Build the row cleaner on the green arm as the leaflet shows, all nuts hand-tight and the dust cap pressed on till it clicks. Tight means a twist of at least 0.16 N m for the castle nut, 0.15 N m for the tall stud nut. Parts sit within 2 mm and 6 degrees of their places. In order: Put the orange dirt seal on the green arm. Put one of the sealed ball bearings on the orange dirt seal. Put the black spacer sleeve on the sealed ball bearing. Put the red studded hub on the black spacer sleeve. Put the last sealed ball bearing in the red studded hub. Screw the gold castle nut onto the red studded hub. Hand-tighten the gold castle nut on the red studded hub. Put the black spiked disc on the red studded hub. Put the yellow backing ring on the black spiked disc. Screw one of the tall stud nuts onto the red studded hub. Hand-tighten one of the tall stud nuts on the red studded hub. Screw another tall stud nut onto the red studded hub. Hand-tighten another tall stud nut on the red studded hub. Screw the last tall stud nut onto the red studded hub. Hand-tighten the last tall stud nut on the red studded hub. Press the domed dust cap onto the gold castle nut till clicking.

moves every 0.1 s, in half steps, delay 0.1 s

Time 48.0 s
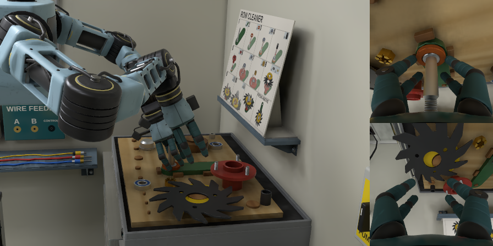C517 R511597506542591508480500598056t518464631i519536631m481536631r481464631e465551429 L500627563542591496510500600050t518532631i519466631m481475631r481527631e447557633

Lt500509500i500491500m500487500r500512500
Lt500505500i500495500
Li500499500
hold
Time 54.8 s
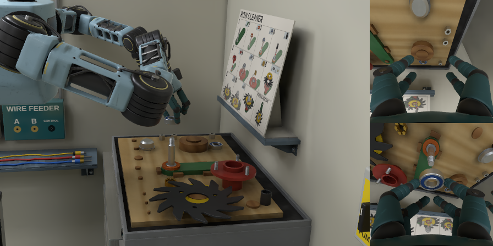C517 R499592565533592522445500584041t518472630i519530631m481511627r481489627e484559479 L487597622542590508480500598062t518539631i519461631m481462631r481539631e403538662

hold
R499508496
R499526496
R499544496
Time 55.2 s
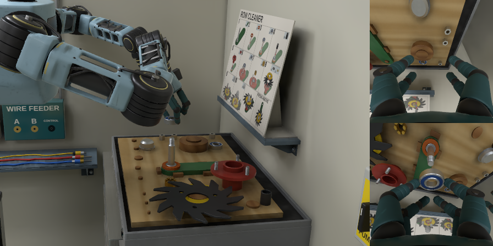C517 R499593566533592522445500583041t518472630i519530631m481511627r481489627e484559479 L487597622542590508480500598062t518539631i519461631m481462631r481539631e403538662

R497554495
R497552495
R497544495
R499534496
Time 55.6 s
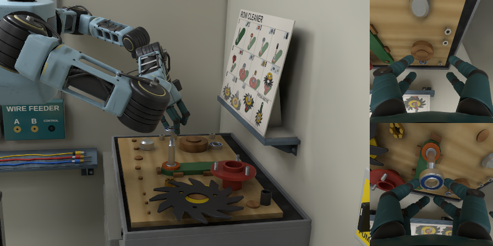C517 R499601565533592522445500583041t518472630i519530631m481511627r481489627e482563478 L487597622542590508480500598062t518539631i519461631m481462631r481539631e403538662

R499530496
R498528498
R496528497
R496530497
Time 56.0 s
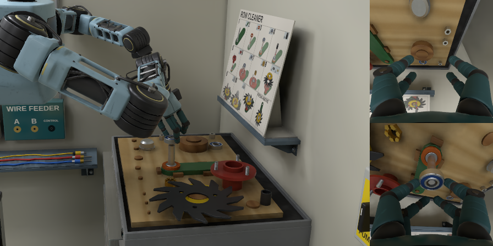C517 R500607565533592522445500583041t518472630i519530631m481511627r481489627e481565477 L487597622542590508480500598062t518539631i519461631m481462631r481539631e403538662

R498538498
R498548498
R498558498500500500500
R498558498
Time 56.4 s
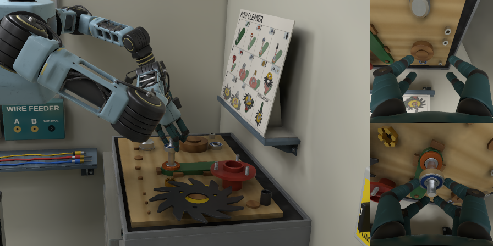C517 R499613565533592522445500583041t518472630i519529631m481511627r481489627e480568477 L487597622542590508480500598062t518539631i519461631m481462631r481539631e403538662

R496552497
R498534498
R496518497
hold
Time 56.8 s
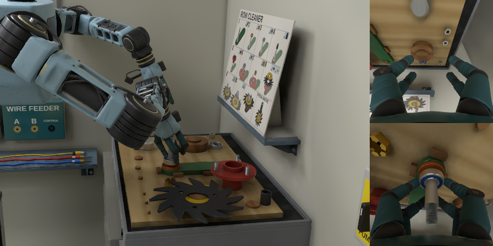C517 R499624565533592522445500584041t518472630i519529631m481511627r481489627e478571477 L487597622542590508480500598062t518539631i519461631m481462631r481539631e403538662

hold
R498500498
hold
Rt500506499i500490498
Rt500499500i500499500
Rt500498500i500502500m500502500r500498500
Rt500496500i500504500m500505501r500495501
Rt500491500i500509500m500518503r500482503
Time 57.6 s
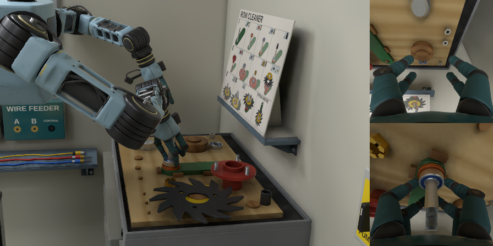C517 R499625565533592522445500583044t518470631i519531631m481511627r481489627e477571477 L487597622542590508480500598062t518539631i519461631m481462631r481539631e403538662

Rt500490500i500509500m500520503r500480503
Rt500496500i500504500m500518503r500482503
Ri500499500m500511502r500488502
Rm500506501
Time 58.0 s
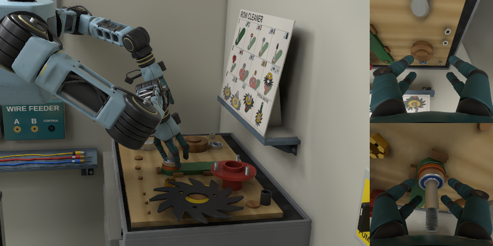C517 R499625565533592522445500583061t518462631i519538631m481529630r481471630e477571477 L487597622542590508480500598062t518539631i519461631m481462631r481539631e403538662

Ri500498500
Rm500502500r500498500
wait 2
R498476498m500501500
R498450498t500505501i500495500m500495500r500505500
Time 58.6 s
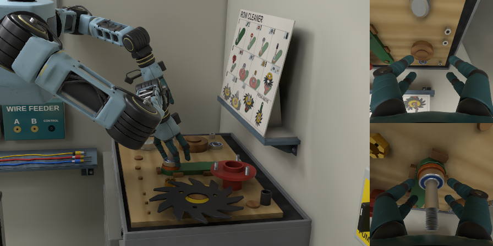C517 R499625565533592522445500583057t518463631i519536631m481535631r481464631e477571477 L487597622542590508480500598062t518539631i519461631m481462631r481539631e403538662

R498424498500500498500
R499408494501500496500t500505500i500495500r500505500
R511390484503500495500t500505500i500495500m500495500r500505500
R529382469506502493500t500502500i500498500m500499500r500501500
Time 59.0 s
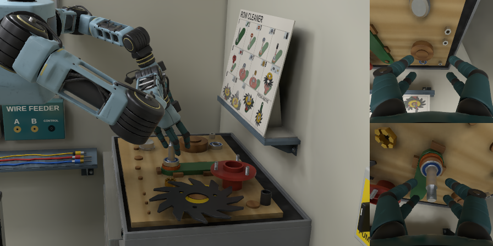C517 R499614565534591522445500583048t518468631i519532631m481531631r481468631e480568476 L487597622542590508480500598062t518539631i519461631m481462631r481539631e403538662

R558408445506502491500t500507499i500490498m500490498r500510498
R586446420506502491500t500503500i500497500m500498500r500503500
R606484403504502491500t500508499i500488498m500489498r500511498
R611510398504502493500t500499501i500501501m500502501r500498501
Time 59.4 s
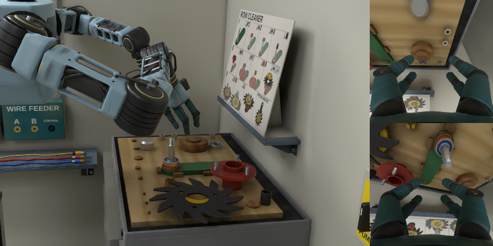C517 R508597558539589525446500584036t518474631i519526631m481525630r481475630e482561468 L487597622542590508480501598062t518539631i519461631m481462631r481539631e403538662

R610530400504502493500
R608542402506500491500t500497500i500505501
R606550403506500491500
R603554405506502491500
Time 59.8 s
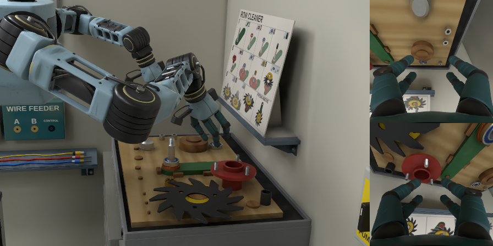C517 R529601540542586527446500584036t518473631i519526631m481526631r481474631e478560454 L487597622542590508480500598062t518539631i519461631m481462631r481539631e403538662

R603556405504502491500
R598556408504502491500
R583548421504502491500e494500489
R566536438504502493500
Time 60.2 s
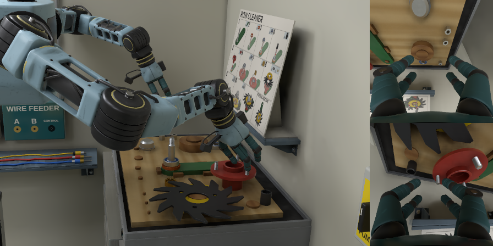C517 R545609526546584530446500584038t518473631i519527631m481527631r481473631e475561447 L487597622542590508480500598062t518539631i519461631m481462631r481539631e403538662

R538520463
hold
R501502496
hold
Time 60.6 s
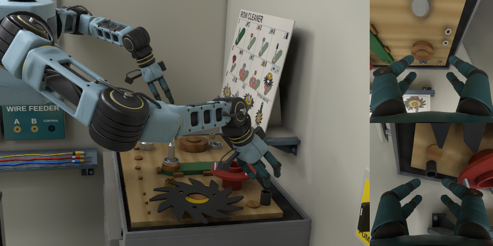C517 R556616516549582531447500585038t518473631i519527631m481527631r481473631e474561446 L488597621542590508480500598062t518539631i519461631m481462631r481539631e403538662

hold
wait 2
R498500502
hold
hold
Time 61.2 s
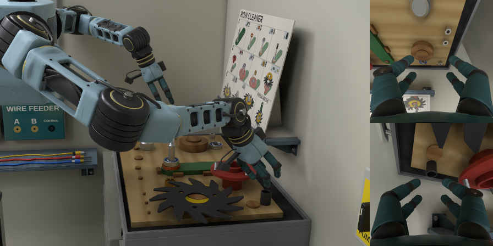C517 R556616516549581531447500585038t518473631i519527631m481527631r481473631e474561446 L487597622542590508480500598062t518539631i519461631m481462631r481539631e403538662

hold
R509512506
R520526512
R527540516
R525544515
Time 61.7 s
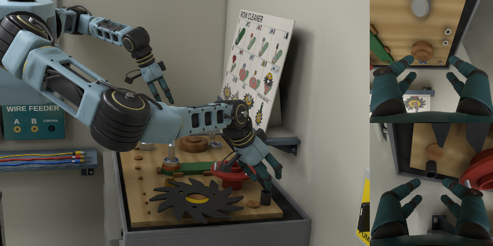C517 R558618517549582531447500585038t518473631i519527631m481527631r481473631e475562449 L487596621542590508480500598062t518539631i519461631m481462631r481539631e403538662

R514542509
R505536503500500498500t500505500i500494500m500494500r500506500
R498522500t500511500i500488500m500488500r500512500
Rt500511500i500488500m500488500r500512500
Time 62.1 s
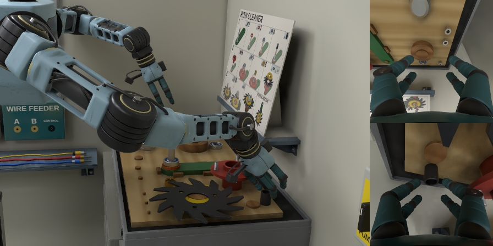C517 R562626519549582531447500585036t518474631i519526631m481526631r481474631e477564454 L488597622542590508480500598062t518539631i519461631m481462631r481539631e403538662

Rt500502500i500496499m500496499r500504499
Rt500504498i500492496m500493497r500506497
Rt500508497i500485494m500489495r500511495
R498500498t500510496i500484494m500488495r500512495
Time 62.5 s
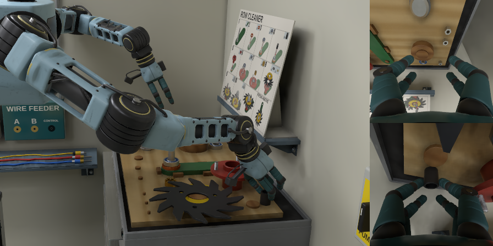C517 R562627519550581531447500585024t518480631i519520631m481516630r481483630e476565455 L487597622542590508480500598062t518539631i519461631m481462631r481539631e403538662

Rt500511496i500483494m500489496r500511496
Rm500494498
Rr500504499
hold
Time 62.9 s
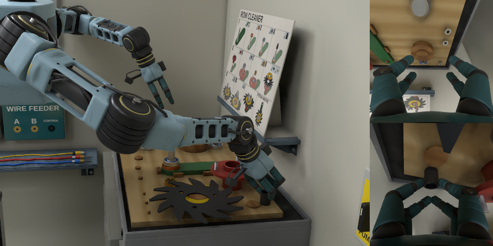C517 R562627519549581531447500585022t518481630i519519631m481506627r481493627e476565455 L487597622542590508480500598062t518539631i519461631m481462631r481539631e403538662

hold
R496480497
R493464496
R484448491
R470446486
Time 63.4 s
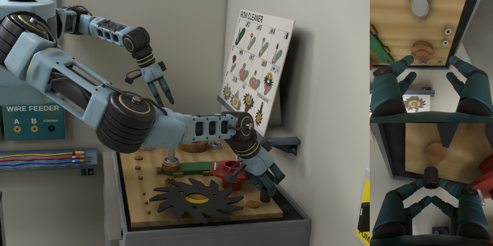C517 R561624519550581531447500585022t518481630i519519631m481506627r481493627e476564453 L488597622542590508480500598062t518539631i519461631m481462631r481539631e403538662

R457444489
R445446497
R425440509
R401434523
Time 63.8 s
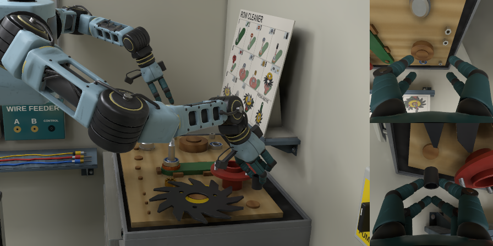C517 R554614518550581531447500585022t518481630i519519631m481506627r481493627e474561446 L487597622542590508480500598062t518539631i519461631m481462631r481539631e403538662

R381438543502498502500
R369448563
R370464586
R377474603500498500500e523516548
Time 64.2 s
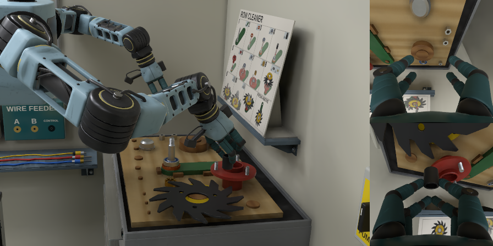C517 R533604526549581531447500585022t518481630i519519631m481506627r481494627e471559440 L487597621542590508480500598062t518539631i519461631m481462631r481539631e403538662

R387476616
R393470623500496500500
R397466624
R404464619
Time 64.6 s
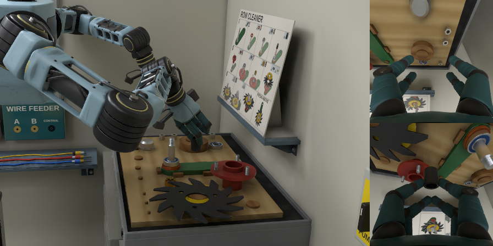C517 R514599546549581532446500584022t518481630i519519631m481506627r481494627e476563451 L488597622542590508480500598062t518539631i519461631m481462631r481539631e403537662

R418468602
R435474579
R460484547502498500500
R480492518
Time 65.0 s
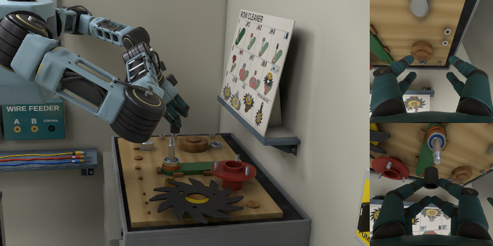C517 R500594564549581532445500584022t518481630i519519631m481506627r481494627e480565470 L487597622542590508480500598062t518539631i519461631m481462631r481539631e403537662

hold
hold
hold
hold
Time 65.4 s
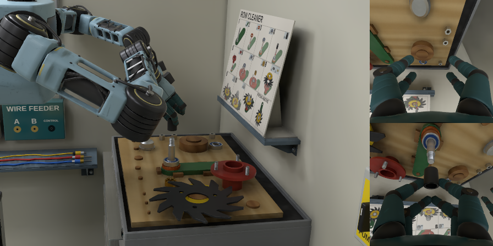C517 R499594565549581533445500583022t518481630i519519631m481506627r481494627e480566473 L487597622542590508480500598062t518539631i519461631m481462631r481539631e403537662

hold
R498506498
R498522498498500500500
R499532496
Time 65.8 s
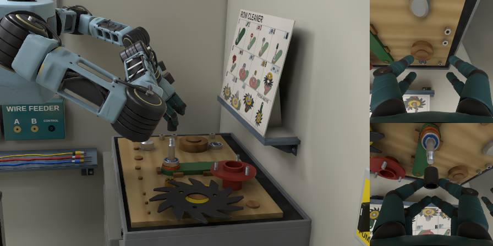C517 R499594565549581533445500583022t518481630i519519631m481506627r481494627e480566473 L487597622542590508480500598062t518539631i519461631m481462631r481539631e403537662

R497534495
R499530496
R496528497
R498528498
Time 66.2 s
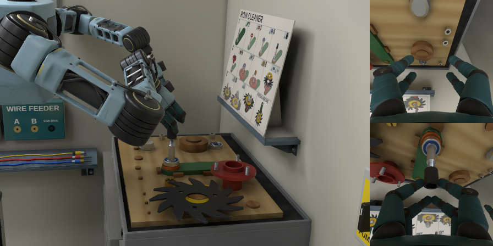C517 R499600565549581532445500583022t518481630i519519631m481506627r481494627e479568472 L487597622542590508480500598062t518539631i519461631m481462631r481539631e403537662

R498526498
R498526498
R497528495
R497536495
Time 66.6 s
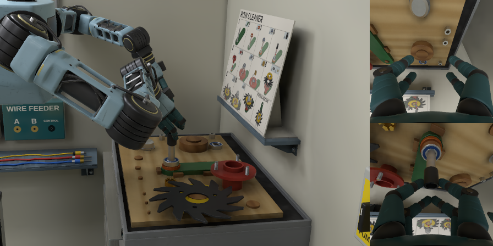C517 R499605565549581532445500583022t518481630i519519631m481506627r481494627e478570472 L487597622542590508480500598062t518539631i519461631m481462631r481539631e403537662

R497548495
R498550498
R496546497
R498530498
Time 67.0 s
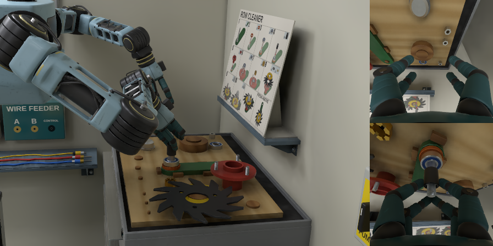C517 R499613565549581532445501583022t518481630i519519631m481506627r481494627e476572471 L487597622542590508480500598062t518539631i519461631m481462631r481539631e403537662

R496516497
hold
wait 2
R498500498t500505498i500491497m500498499r500502499
Rt501500500i500501500m500499500r500500499
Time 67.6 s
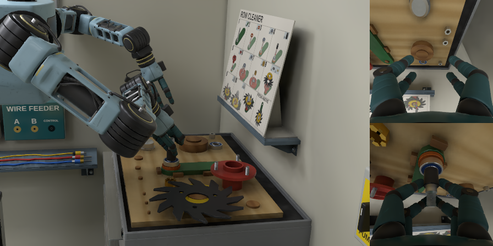C517 R499617565549581532445500583022t518481630i519519631m481506627r481494627e475574471 L487597622542590508480500598062t518539631i519461631m481462631r481539631e403537662

Rt500498500i500502500m500502500r500498500
Rt500496500i500504500m500504500r500496500
Rt500492500i500508500m500514502r500487502
Rt500492501m500516503r500485503
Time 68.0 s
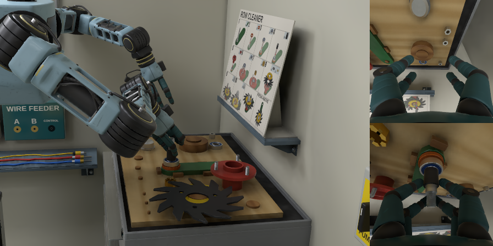C517 R499617565549581532445500583027t519479630i519521631m481508627r481492627e475574471 L487597622542590508480500598062t518539631i519461631m481462631r481539631e403537662

Rt500497501i500504500m500514503r500486503
Rm500509502r500490502
Rm500506501
hold
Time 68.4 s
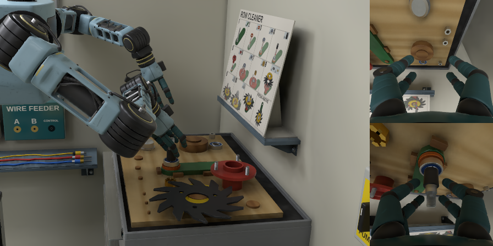C517 R499617565549581532445500583039t519473631i519527631m481523630r481477630e475574471 L487597622542590508480500598062t518539631i519461631m481462631r481539631e403537662

Rr500498501
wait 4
R499498496
hold
hold
hold
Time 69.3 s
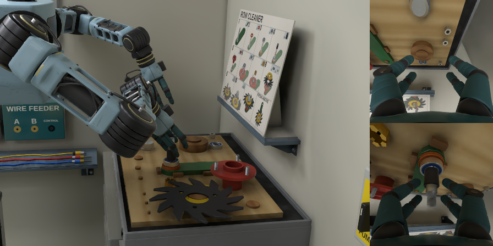C517 R499617565549581532445500583038t519473631i519527631m481527631r481473631e475574471 L487597622542590508480500598062t518539631i519461631m481462631r481539631e403537662

R497474495500498502500
R496448497500490502500
R498420500497466504500
R499410496494440507500
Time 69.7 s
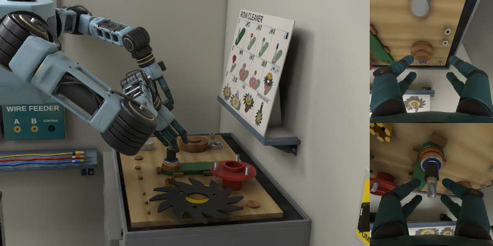C517 R498612565547582534442500581038t519473631i519527631m481527631r481473631e476572470 L487597622542590508480500598062t518539631i519461631m481462631r481539631e403537662

R497420475490414508500
R495446452488396510500
R493494433486384507500
R491540425485382505500
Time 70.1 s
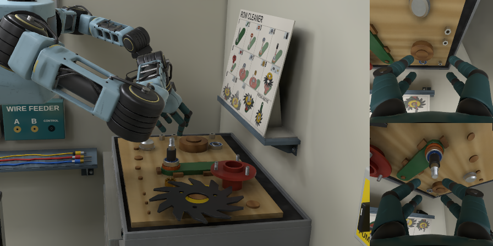C517 R497600561521586546409501541038t519473631i519527631m481527631r481473631e480562461 L487597622542590508480501598062t518539631i519461631m481462631r481539631e403537662

R489576422485382503500
R489590426485388501500
R490582439488404500500
R492564451491426496500
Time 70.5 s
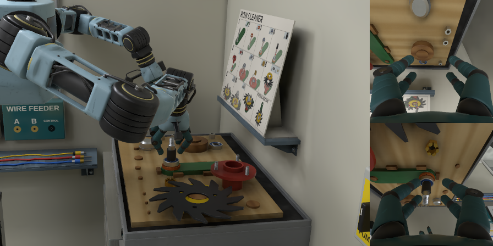C517 R495611549491590542402500480038t519473631i519527631m481527631r481473631e478559452 L487597621542590508480500598062t518539631i519461631m481462631r481539631e403537662

R494538470495454497500
hold
hold
R496500497
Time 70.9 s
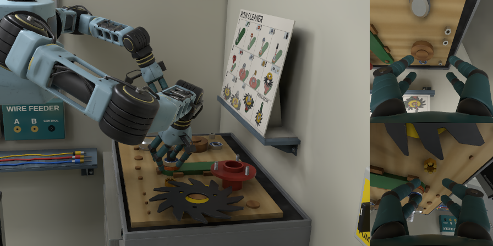C517 R494619543479592533415500448038t519473631i519527631m481527631r481473631e478560453 L487597622542590508480500598062t518539631i519461631m481462631r481539631e403537662

hold
R498502498
R500516498498500500500
R500530500
R500542500498500498500
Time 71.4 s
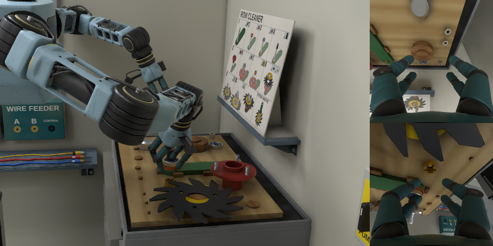C517 R494621542479592532415500447038t519473631i519527631m481527631r481473631e478561453 L487597622542590508480500598062t518539631i519461631m481462631r481539631e403537662

R500546498
R500540498
R498534498t500506500i500494500m500495500r500506500
R498520498t500512500i500488500m500489500r500512500
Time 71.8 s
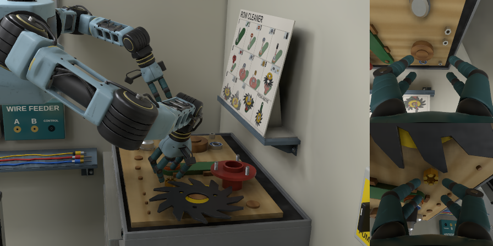C517 R495629543480593532415500447038t519473631i519527631m481527631r481473631e477563455 L487597622542590508480500598062t518539631i519461631m481462631r481539631e403537662

Rt500512500i500488500m500489500r500512500
Rt500506500i500495500m500494501r500506500
Rt500499499i500501499m500496500r500504499
Rt500505498i500494498m500498499r500504498
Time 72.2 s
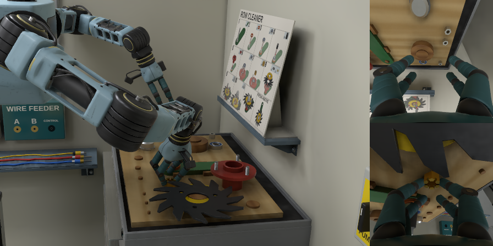C517 R495630543480593532415500447024t519481632i519521632m481517631r481484631e477564455 L487597622542590508480500598062t518539631i519461631m481462631r481539631e403537662

Rt500511496i500486495m500490496r500511496
Rt500515495i500479493m500484493r500517493
Rt500515494i500477491m500484493r500516493 L498498498
Rt500514495m500490495
